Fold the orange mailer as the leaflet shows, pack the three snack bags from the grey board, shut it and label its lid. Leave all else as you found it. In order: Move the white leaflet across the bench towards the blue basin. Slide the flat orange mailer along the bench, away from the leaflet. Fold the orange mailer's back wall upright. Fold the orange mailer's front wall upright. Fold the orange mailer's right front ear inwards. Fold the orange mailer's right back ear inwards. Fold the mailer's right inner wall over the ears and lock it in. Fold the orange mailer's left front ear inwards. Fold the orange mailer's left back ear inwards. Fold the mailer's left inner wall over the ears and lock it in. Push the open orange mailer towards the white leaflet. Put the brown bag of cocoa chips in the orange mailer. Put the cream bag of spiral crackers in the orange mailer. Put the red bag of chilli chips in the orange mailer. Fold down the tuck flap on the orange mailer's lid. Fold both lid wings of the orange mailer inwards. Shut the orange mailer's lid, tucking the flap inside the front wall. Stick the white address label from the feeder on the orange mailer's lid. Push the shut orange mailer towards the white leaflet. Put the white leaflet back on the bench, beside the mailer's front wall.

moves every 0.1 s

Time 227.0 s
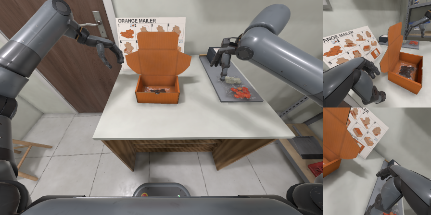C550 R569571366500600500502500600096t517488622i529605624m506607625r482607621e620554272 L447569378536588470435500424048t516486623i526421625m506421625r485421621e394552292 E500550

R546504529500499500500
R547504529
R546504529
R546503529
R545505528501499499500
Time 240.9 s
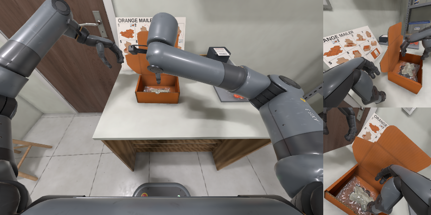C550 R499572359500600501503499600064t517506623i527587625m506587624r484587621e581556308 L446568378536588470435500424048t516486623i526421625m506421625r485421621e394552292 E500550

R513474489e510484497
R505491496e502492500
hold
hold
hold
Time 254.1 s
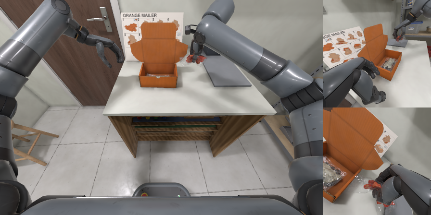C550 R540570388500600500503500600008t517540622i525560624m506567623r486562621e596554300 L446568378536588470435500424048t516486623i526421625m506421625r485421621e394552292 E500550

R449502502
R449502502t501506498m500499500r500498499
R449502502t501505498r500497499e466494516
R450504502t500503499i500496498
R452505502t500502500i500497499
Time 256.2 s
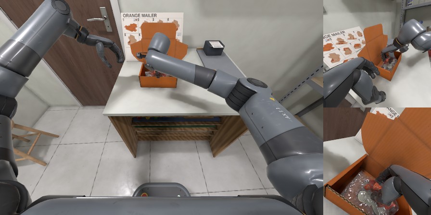C550 R496594393500600500503500600026t517528625i525567626m506573625r486566622e566561311 L446568378536588470435500424048t516486623i526421625m506421625r485421621e394552292 E500550

Rt500475499i502522499m500516500r498519500
Rt500479498i502516498m500511499
Rt500491499r499509499
Rt500498500i500503500m500502500
hold
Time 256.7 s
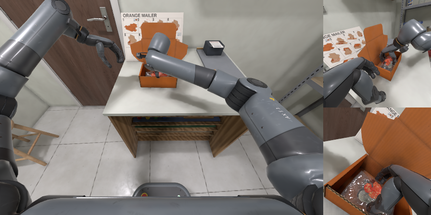C550 R496594393500600500503500600065t517506623i527587625m506587625r484586621e566561311 L446568378536588470435500424048t516486623i526421625m506421625r485421621e394552292 E500550

hold
hold
hold
R500499500
hold
hold
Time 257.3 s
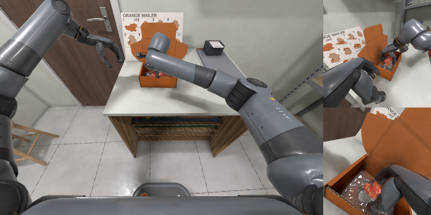C550 R496594393500600500503500600064t517506624i527587625m506587625r484587621e566561311 L446568378536588470435500424048t516486623i526421625m506421625r485421621e394552292 E500550

hold
R500499500
R500488499
R501469499
R504456497
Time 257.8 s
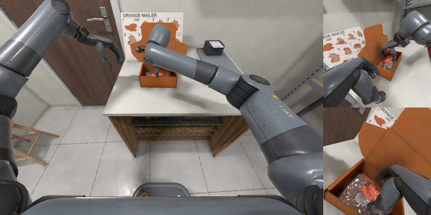C550 R496585393500600500503500600064t517506624i527587625m506587625r484587621e565558312 L446568378536588470435500424048t516486623i526421625m506421625r485421621e394552292 E500550

R508455493
R513457489
R518459485e517482498
R516468487
R508484493
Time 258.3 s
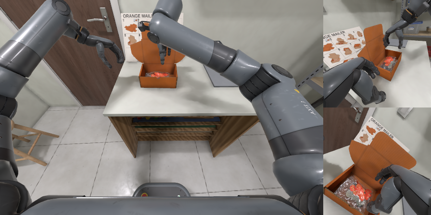C550 R503567388500600501503499600064t517506624i527587625m506587625r484587621e572550311 L446568378536588470435500424048t516486623i526421625m506421625r485421621e394552292 E500550

hold
hold
hold
hold
hold
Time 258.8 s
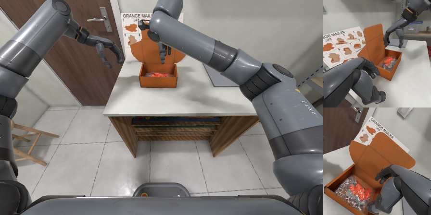C550 R503566387500600500503500600064t517506624i527587625m506587625r484587621e572550311 L446569378536588470435500424048t516486623i526421625m506421625r485421621e394552292 E500550

hold
hold
hold
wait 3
R503484492504500502500 L511502505503506504500t500505500i500495500m500495500r500495500
R505468486508500504500 L521504509506512508500t500511500i501489500m500489500r499489501
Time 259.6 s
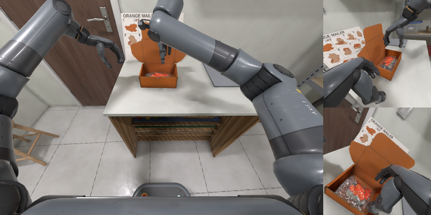C550 R503564386499600502503498600064t517506624i527587625m506587625r484587621e574550311 L448569379533589470433500426050t516487623i527420625m506420625r484420621e396552293 E500550

R506461489512499506500 L528504510507515510500t500515500i501485500m500485500r499486500
R504462496515498508500 L527504510507515511500t500517500i501487500m500483500r499486500
R501463500516498509500 L523505510507515510500t501517499i501487500m500483500r498483500
R499465503515498508500 L519506508508515509500t501515496i502484497m500484498r498483498
R496468512512499508500e503495499 L513507504508515509500
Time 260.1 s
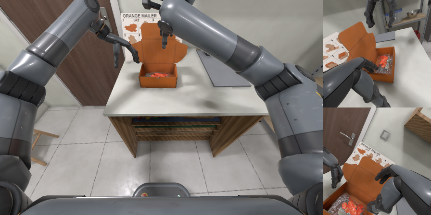C550 R504545384487596526502474597064t517506624i527587625m506587625r484587621e581549308 L459572384511596476417495444096t517510623i529399625m506396625r482397621e408550303 E500550

R493473522508499507500e494491502 L507506500509515508500t500505498m500495498
R488477533504498506500 L500506498509515507500i500497498
R484482542501498505500 L495507495509515507500
R482483547499499505500 L493508494510515507500i500497498
R483485545499499504500 L493508494509514506500i500497498
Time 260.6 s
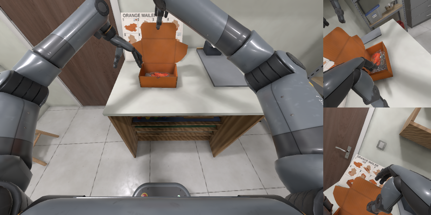C550 R497530403474591533503467594064t517506624i527587625m506587625r484587621e568541311 L459576383490599495405489471096t517517620i529394623m506389623r482389619e408550303 E500550

R489491528 L496504496505509503500
R496497510501500501500
R501500502
hold
hold
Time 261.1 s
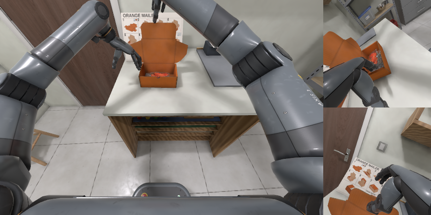C550 R495528411472590533503467594064t517506624i527587625m506587625r484587621e560538312 L458577383488599501403488478096t517517620i529394624m506389623r482389619e407551302 E500550

hold
R499501499
R499501499
L500500500
hold
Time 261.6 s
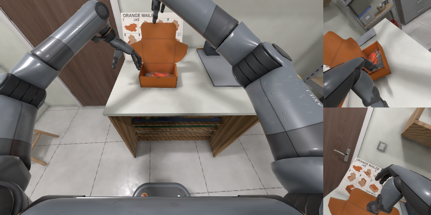C550 R494528411472590533503466594064t517506624i527587625m506587625r484587621e561538312 L458577383488599500403488478096t517517620i529394624m506389623r482389619e407551302 E500550

hold
hold
R500510500t500505500i500495500m500495500r500495500 L501505499
R500521500 L502511499e497501498
R500527501t500505500i500495500m500495500r500495500 L503515500
R500527500t500504500i500495500m500495500r500495500 L503515500
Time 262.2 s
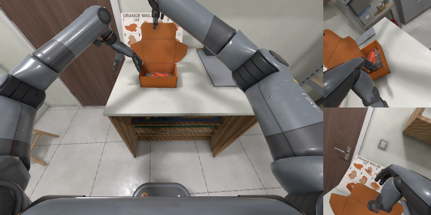C550 R494536411472590533503466594055t517511624i527582625m506582625r484582621e563543312 L459581383488599500403488478096t517517620i529394624m506389623r482389619e406552302 E500550

R499526500t500504500i500495500m500495500r500495500 L503515500
R499524500t500504500i500495500m500495500r500495500e507512500 L502515499500500501500
R500516501500500500500t500504500i500495500m500495500r500495500e508507500 L501515500i501495497
R501507502502500500500t500504500i500495500m500495500r500495500 Li501494496
R501503502502500500500t500504500i499495500m500495500r500495500 L500513500i501493495m500498501
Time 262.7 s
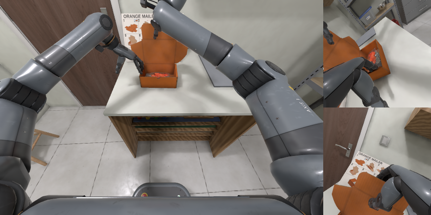C550 R494545411472589535504465593041t517517624i526575625m506574625r485575621e566548313 L460583384490599503403491477096t517517620i529394623m506390622r482389619e405554302 E500550

R500502502502500500500t500504500i499495500m500495500r500494500 Li501492495
R499501502502500500500t500504500i499494500m500495500r500494500 Li500497498
R501501502503500500500t500504500i499494500m500495500r501494500 Li500501501m500497502
R500502502t500505500i499494500m500495500r501494500 Lm500496502
R500502502502500500500t500505500i499494500m500495500r501494500 Lt500499500
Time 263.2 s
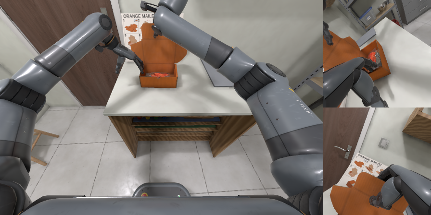C550 R494545411472588539504460592027t517523624i525566625m506566625r486565621e568550313 L460583383491600504403492477096t517517620i530389621m506391623r482389619e405554302 E500550

R500502502503500500500t500505500i499494500m500495500r501494500 Lm500495501
R501502502503500500500t500505500i499494500m500494500r501494500
R501502502502500500500t500505500i499493500m500494500r501494500 Lm500494500
R500502501503500500500t500505500i499493500m500494500r501494500
R500503499508500500500t500505500i499493500m500494500r501494499
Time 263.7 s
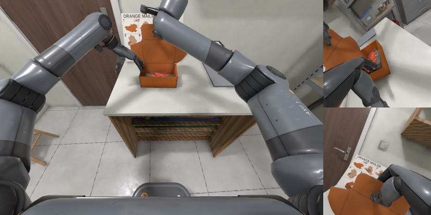C550 R494545411473585544503455589010t517530624i524556625m506558625r487556622e570552312 L460583383491600504403492477096t517516620i530390621m506391623r482389619e405554302 E500550

R500504498514500500500t500505500i500495499m500494500 Lm500494500
R500505496517499500500i500498499 Lm500494500
R501506496517499500500t501513496i499491497m500497498r500495500 Lm500493500
R500507497517500500500t502524490i499484493m500495496
R500508498518500499500t504533484i498478490m500493495e509519494
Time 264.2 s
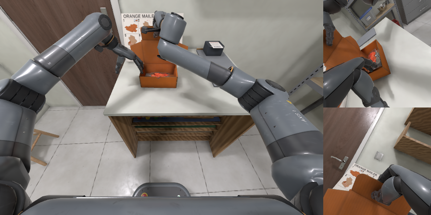C550 R494545408473570567503431573000t517534623i524551625m506550623r487549621e576562310 L460583384491600504403492477096t517516620i530390621m506390623r482389619e405554302 E500550

R500508498518500499500t504531485i498481491m500495497
R501508498518500500500t504531485i498481491m500494497r500495497 Lm500493499
R501509499518500500500t504530486r500494497 Lm500492499
R501510499518500500500
R501511500517500500500
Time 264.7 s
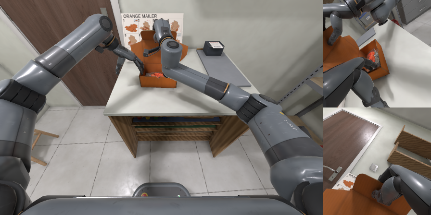C550 R494547406474545585502412547000t517536623i524551625m506550623r487548621e578573306 L460585383490599503403491477096t517516620i530390621m506383622r481388618e405555301 E500550

R500512499515500500500 Lm500503500
R500513499512500500500 Lm500506501r500502501
R501515500509500500500 Lm500506501r500503501
R501516501506500500500 Lm500506501
R499518502504500500500 L498506500m500506501
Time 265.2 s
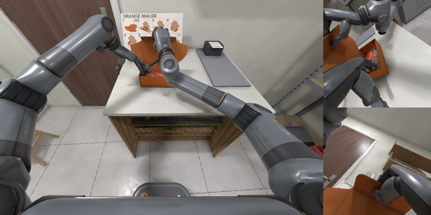C550 R494550404474526593501404527000t517537623i524551625m506551623r487549621e578580303 L460585383489599503403490477096t517517620i530390621m506385622r482388618e405555302 E500550

R500518503 Lm500506501r500503502
R500518503e502502498 Lm500507501
R500518503498500500500
R500518504497500500500 Lm500508501
R500519506495500500500i499483492r501491495 Lm500508502r500504501
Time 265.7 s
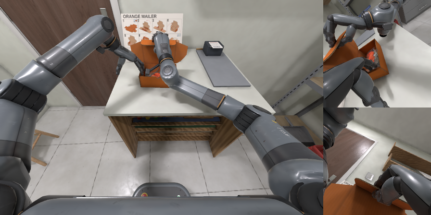C550 R494554403474523594501403524000t516536623i524550624m506552623r487552622e578581303 L460585383489599503403490477096t517516620i530390621m506386622r482388619e405555302 E500550

R500520507i498481491r501493497 Lm500508502
R501520507495499501500 L498507502m500509502
hold
R500518507495500500500 Lm500509502
hold
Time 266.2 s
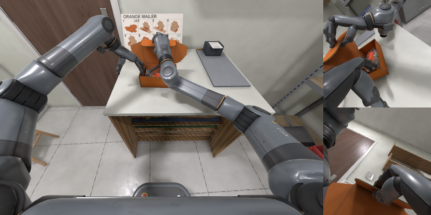C550 R494555403475524594501403525000t516538622i524552625m506554624r487555623e578582303 L460585383489599503403490477096t517516620i530390621m506387622r482389619e405555302 E500550

Lm500509502
Rt504522491i499484493m500492497r501493497 Lm500510503r500503502
R501519506493500500500t501508498i500494498m500497499r500498499
R501520505491502500500t500499500i500501500m500501500r500501500
R501520504490502500500t500498500 Lm500510502
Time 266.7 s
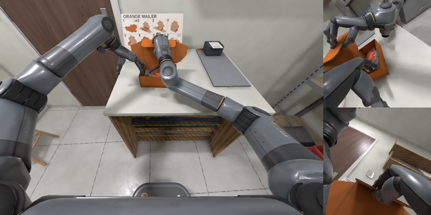C550 R494557403476528593501404529007t515536623i524558627m506561626r486561624e578582302 L461585383489599503403490477096t517516620i530390621m506388623r482389620e405555302 E500550

R501519503489502500500t500498500i500498499m500498498r500497499
R501518501489501500500t501499499i500497498m500496497r500496498 Lm500511502
R501519500488500501500t501497499i500503499m500497497r500498497
R501520500488500501500t502491500i501506497m500501497r500503496 Lr500503500
R501520499488501501500t502485500i502516497m500505496r499505496
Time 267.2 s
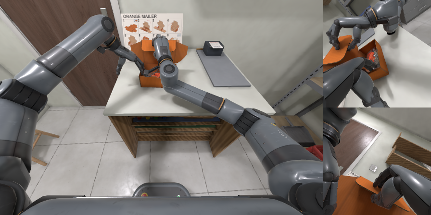C550 R494561400477541588501410543026t516526623i525564625m506572626r485574623e579584301 L461585383489599503403490478096t517516620i530390621m506389623r482390619e405555302 E500550

R501518499489501501500t502479500i502520497m500509496r499507494
R500512497491500501500t501484500i502516500m500513497r499510496
R500509496491500500500t500494500i501507501m500512498r499507497 Lr500500501
R500507497492500500500t499501500m500508499
R500505499m500500502r500500499 Lm500508502
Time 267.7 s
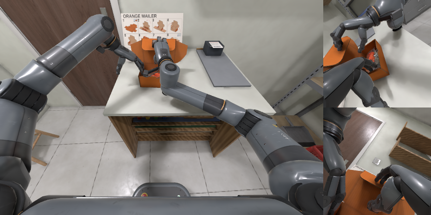C550 R494566397477553582501416555058t517510623i527582624m506587622r484588618e580584300 L461585383489599503403490478096t517516620i530390621m506390623r482391620e405555302 E500550

Rt500502500m500496502r500495500 Lr500499500
Rm500495502r501493501
Rm500494501r501494501
Rm500494501r500496501 Lm500508501r500499500
Rr500496501
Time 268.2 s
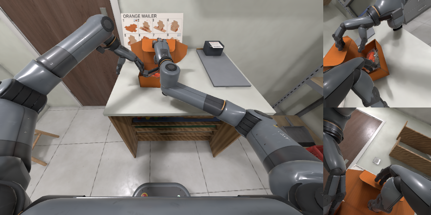C550 R494566397477553581501416555054t517512623i527582624m506583625r484582619e580585300 L461585383489599503403490478096t517516620i530390621m506390623r482391619e405555302 E500550

Rm500495500r500497502 Lm500507501r500498500
Lr500498499
R499503502r500499502
Rr500498501 Lm500507502
R499499499m500502499 Lt500496502i499505502m500501500r500504502
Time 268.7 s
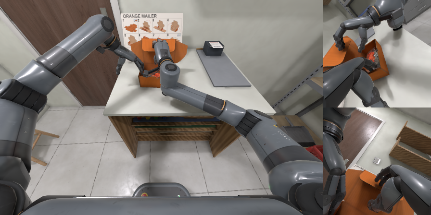C550 R494566396477553581502417555052t517512623i527582624m506579625r484583622e580585300 L460585383489599502403490478096t517516620i530390621m506389622r482390619e405555302 E500550

R499490492e504494502 Lt500491504i499510504m500499500r501510502
R500483485m500503500r500496500 Lt500489503i499511503
R501481480499500500500 Lt500490502i500500499
R506481475 L496498500497499502500i501495498r501509502
R513481468499500501500e519497492 L496480500497498501500t500495500r501513502
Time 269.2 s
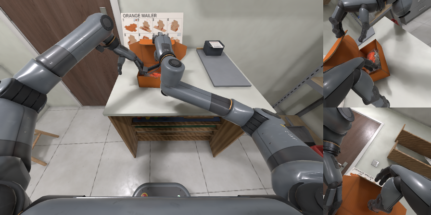C550 R496557385477554581502417556054t517512623i527582624m506582625r484580622e584582299 L460583383489599501403489478095t517503624i529393622m506388622r482398620e406554301 E500550

R521485469497499503500e525497488 L496470500496495499500t500491500i500495499r500504501
R528491478493497505500r500501499 L495475500494491496500t500489500i500497499
R533497488489496508500r500502499 L492487500492487493500t500489500
R534501498487495510500 L490493501491486492500t500496500i500506502m500504501r500497500
R534503502486494511500e531492478 L489495501491486492500t500501500i500503502m500502501r500503500
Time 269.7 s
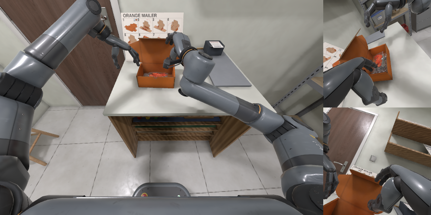C550 R511554377463563569508429570054t517512623i527582624m506582625r484581621e599581290 L456574382500599487408495460082t517491624i529393622m506390623r482398621e406550301 E500550

R535503502486493511500 L490495500491486492500t499498500i499507503m500507502r501509500
R536503502485493512500 L491494499491485491500i499510502m500511502r501513500
R536504503485494512500 L491494499492485491500i499510502m500511501r501513500
R534504505486495511500 L489495500492486491500i499509500m500511500r501506500
R533505508487495512500 L489495500491486492500i499510500m500512500r501506500
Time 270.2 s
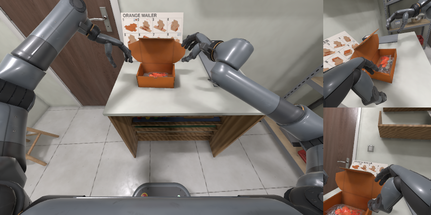C550 R529556378442567546512451587054t517512623i527582624m506582625r484581621e613574277 L452570382521594473422500438066t516489624i528406625m506405625r484414621e402551299 E500550

R531505514487497514500e514483486 L491496501492486491500i499510500m500512500
R529505521488499515500 L492496503493486491500i499510500m500511500
R526506526489500515500 L492496506494486490500t501486499i500503500m500501500r500497500
R524507530490501516500 L492497510495485489500t501500500i500499500m500501500r500501500
R523507531490502516500 L493497513496486489500t500501500i500500499m500501500
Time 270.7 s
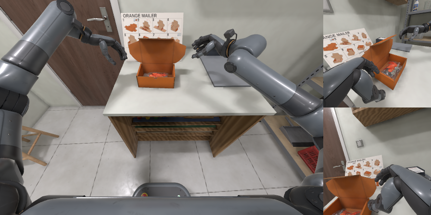C550 R543559390423555531521475595054t517512623i527582624m506582625r484581621e617569275 L448568385546584471442504419052t517484624i527415625m506415625r484417621e398553296 E500550

R523508531490502516500 L494497514497486489500t500506500i500503500m500504500
R523507531490502516500 L496497514498485489500
R523507531490503516500 L495497514498485489500t500502500i500502500e493504493
R518506525492502513500 L495498514498486488500e494503495
R509503513496501507500 L495498514498485488500
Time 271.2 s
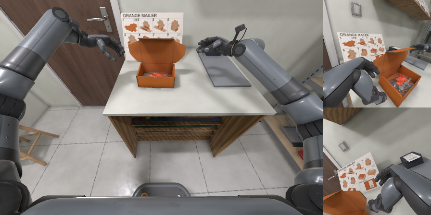C550 R554562405411537526527498596054t517512623i527582624m506582625r484581621e611569283 L447565393569571482467509406053t517488624i527418625m506419625r484418621e395555293 E500550

R503500503 L495498514497485489500
L495496513498485489500
L496497513498485488500
L496498514498486488500
L496497515498486489500
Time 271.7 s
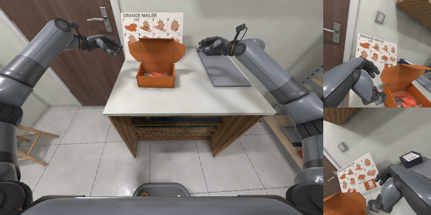C550 R554562405411537526528498596054t517512623i527582624m506582625r484581621e611569283 L445563402584554500495508400053t517488624i527418625m506419625r484418621e393559290 E500550

L496497514498485489500
L496497513498485489500
L497497513498485488500
L498498511498488490500
L499500505499494495500
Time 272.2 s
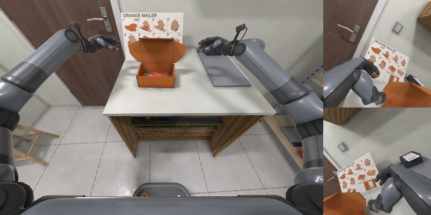C550 R554562405411537526528498596054t517512623i527582624m506582625r484581621e611569283 L443561409591538518519502402053t517488624i527418625m506419625r484418621e391560287 E500550

hold
hold
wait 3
R501500500
L500499500
hold
